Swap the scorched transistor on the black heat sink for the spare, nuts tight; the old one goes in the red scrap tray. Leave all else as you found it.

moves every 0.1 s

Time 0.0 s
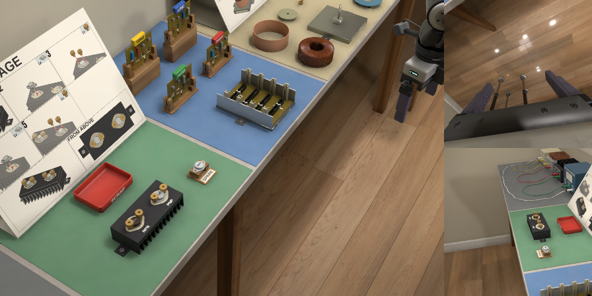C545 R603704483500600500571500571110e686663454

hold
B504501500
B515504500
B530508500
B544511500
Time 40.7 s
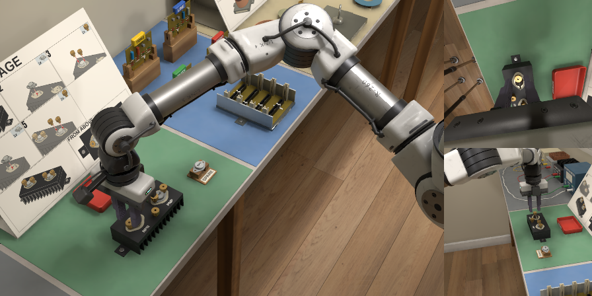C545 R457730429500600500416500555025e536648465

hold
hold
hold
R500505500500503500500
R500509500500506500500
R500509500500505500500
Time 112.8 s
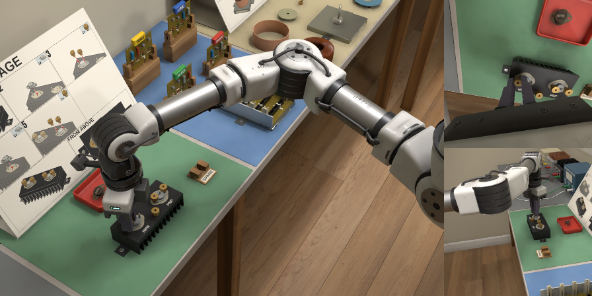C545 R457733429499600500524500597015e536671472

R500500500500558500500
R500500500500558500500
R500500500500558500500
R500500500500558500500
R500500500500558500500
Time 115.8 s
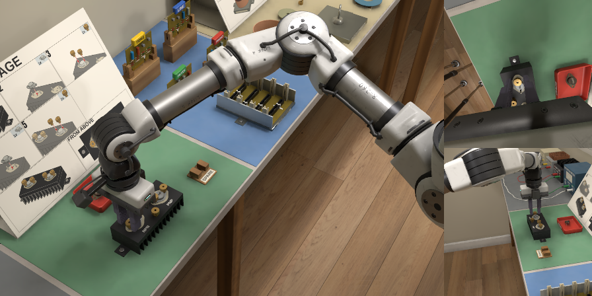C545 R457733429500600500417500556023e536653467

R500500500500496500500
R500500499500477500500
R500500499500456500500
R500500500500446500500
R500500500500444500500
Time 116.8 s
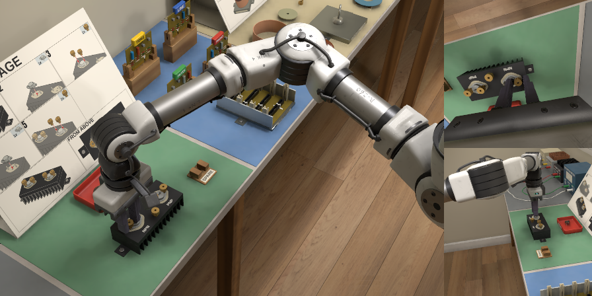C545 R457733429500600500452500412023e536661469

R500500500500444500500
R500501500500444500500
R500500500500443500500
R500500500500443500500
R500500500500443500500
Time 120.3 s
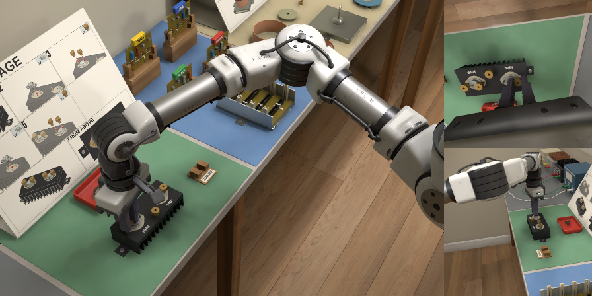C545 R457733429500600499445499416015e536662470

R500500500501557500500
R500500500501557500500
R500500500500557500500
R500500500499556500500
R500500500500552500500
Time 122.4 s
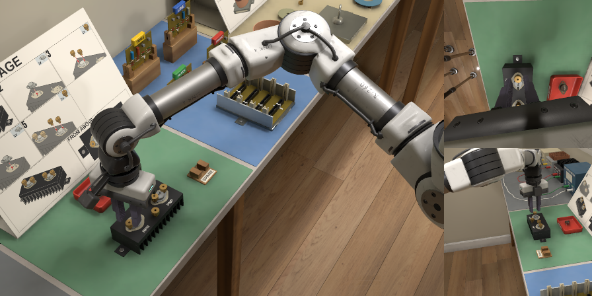C545 R457730429500600500404500528023e536653467

R504497503500445500500
R506498503500444500500
R507499505500444500500
R508499505500444500500
R508500506500445500500
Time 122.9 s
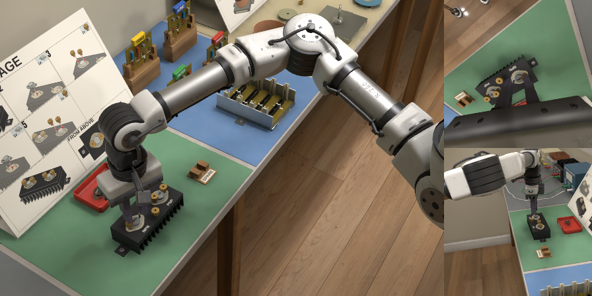C545 R460729431500600500426499433023e539658471

R508500505500445500500
R508500505500444500500
R508500505500444500500
R508500506500445500500
R508500506500445500500
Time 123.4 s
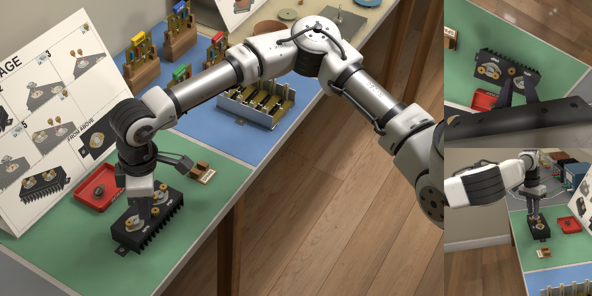C545 R465729434500600500518500402023e543662476

R508501505500444500500
R507501505500444500500
R507500504500444500500
R506501503500444500500
R504501503500445500500
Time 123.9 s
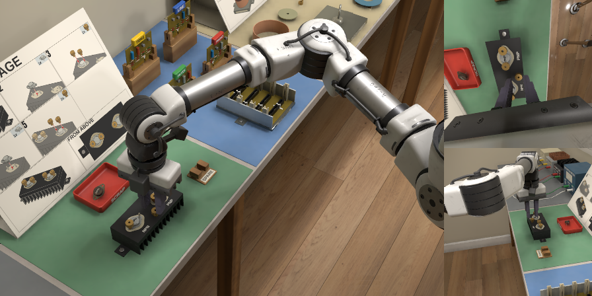C545 R468729436499600500593501464023e547665479

R502501502500457500500
R501501501500478499500
hold
hold
hold
hold
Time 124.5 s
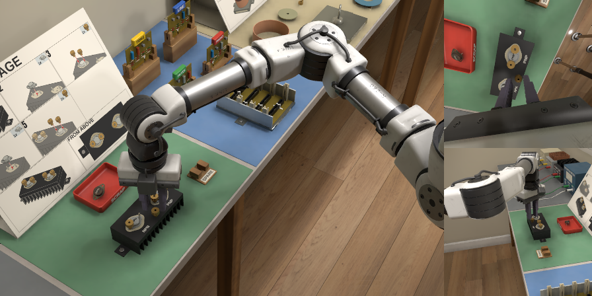C545 R469730436500600500600500492023e547667480

R500505499
R501510499500500501500
R501510499
R500506500
R499503500
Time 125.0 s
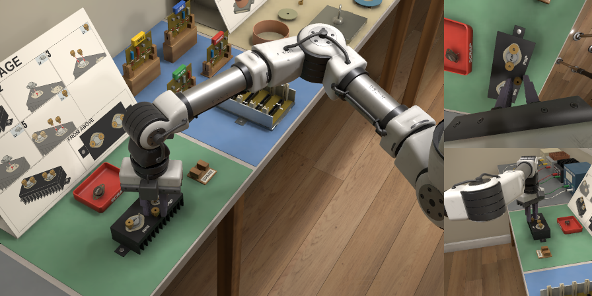C545 R469733436499600500600501492023e547669480

R500501500500500500477
R500500500
hold
hold
hold
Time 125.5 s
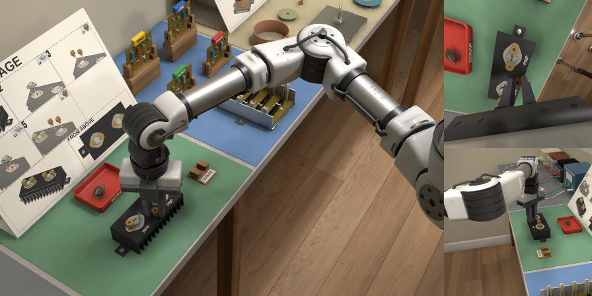C545 R469733436499600500600501492015e547669480

hold
R500499500500496500500
R500494500500476500500
R500489500500454500500
R499489500500447500500
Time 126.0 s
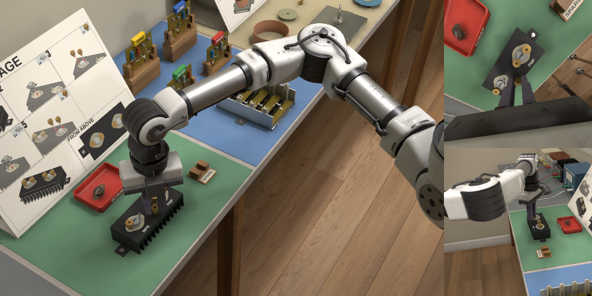C545 R469730436499600500593501536015e548669480

R497492500500450500500
R492494498501453500500
R488496497501454500500
R486499497500454500500
R486501498500453500500
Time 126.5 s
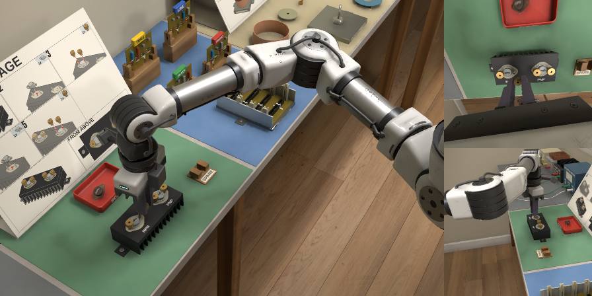C545 R463728435499600500534501594015e544670478

R489502498500453500500
R493502498501456500500
R497502499501472500500
R499501500500490500500
hold
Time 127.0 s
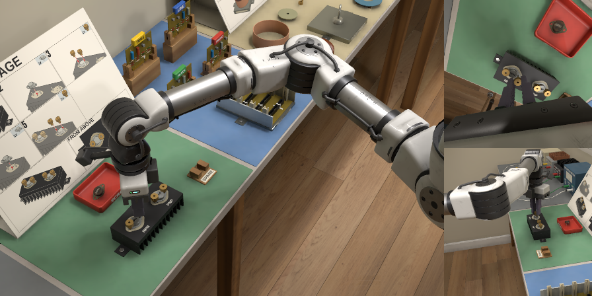C545 R461729435500600500484500599015e541672476

hold
R500501501
R501502501
R501503501
R500504500
R500505500
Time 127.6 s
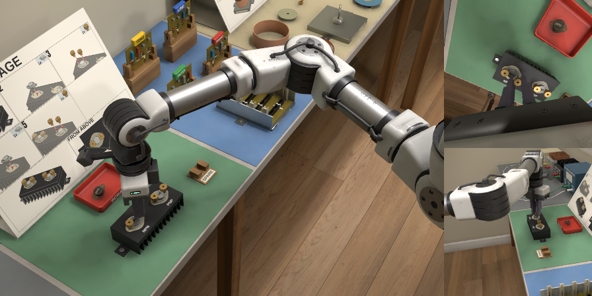C545 R461730435499600500484500599015e541672476

R500505500
R500506500
R500505500500503500500
R500503500500523500500
R499502500500545500500
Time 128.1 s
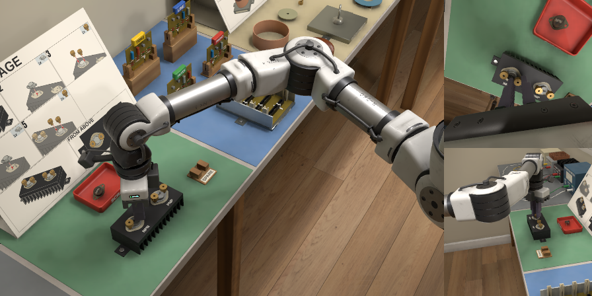C545 R461732435500600500497500600015e541673476

R499502500500556500500
R499502500500558500500
R499502501500558500500e500499500
R499502501500559500500
R499502501500559500500
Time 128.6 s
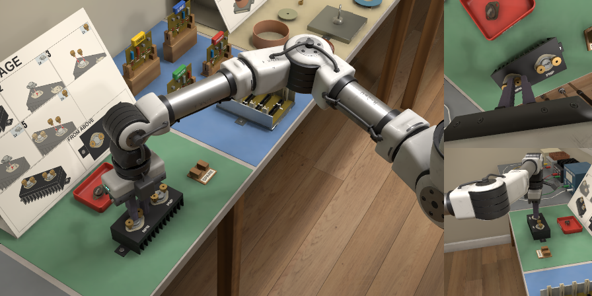C545 R461732435500600500584500554015e541671476

R499502501500559500500
R500501501500559500500
R500501501500559500500
R500501501500558500500
R500501501500558500500
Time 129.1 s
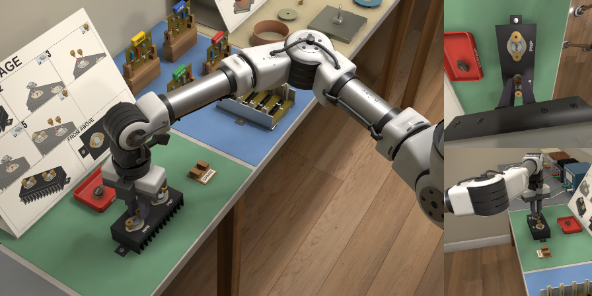C545 R461732435499600499588500453015e541669476

R500501501500558500500e500499500
R500501501500558499500
R500501501500558499500
R500501501500558500500
R500501500500558500500
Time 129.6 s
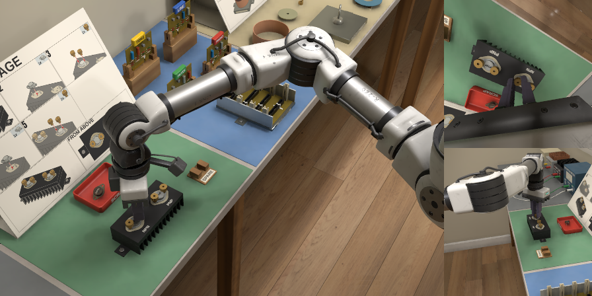C545 R461732435499600499502499400015e541667475

R500501500500558499500
R500501500500558499500
R500501500500558500500
R500501500500558500500
R500501500500558500500
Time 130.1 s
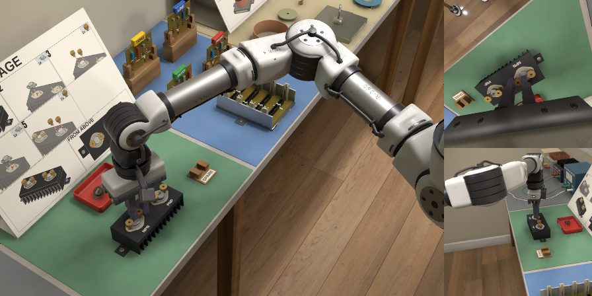C545 R461732435499600500414499449015e541662474

R500501500500558500500
R500501500500558499500
R500501500500558499500
R500501500500554500500
R500501500500534500500
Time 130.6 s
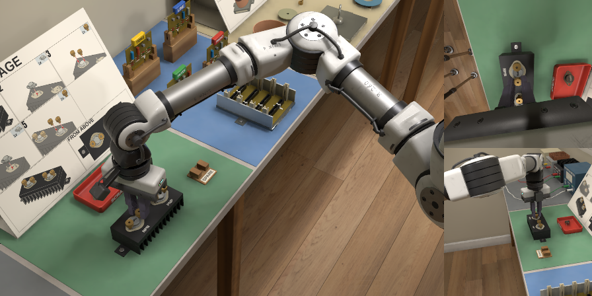C545 R461733435500600500413500549015e541657473

R499501500500513500500
hold
hold
R499500500500500500510
R499499500500495500505
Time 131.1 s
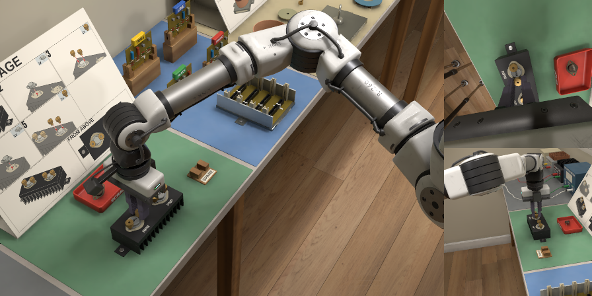C545 R461733435500600500419500559015e541656472

R499497500500474500500
R499495500500452500500
R500496500500442500500
R501497500500439500500
R500498500500439500500
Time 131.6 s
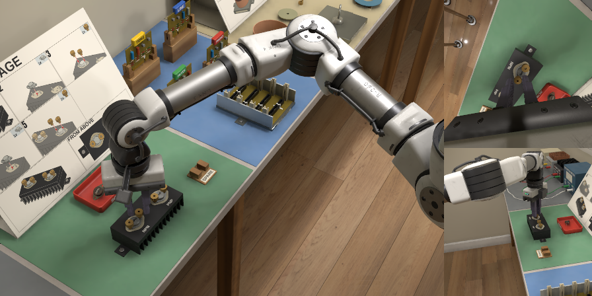C545 R461731435500600500404500472020e541659473

R500499500500439500500
R500500500499439500500
R500500500500439500500
R500500500500439500500
R500500500500439501500
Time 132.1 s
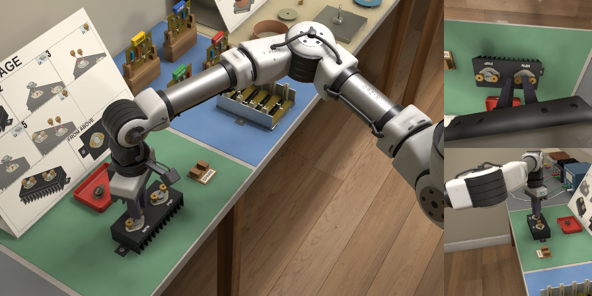C545 R461730435500600500482500402020e541664475

R500500500500439500500
R500500500500439500500
R499500500500439500500
R500501500500439500500
R501501500500439500500
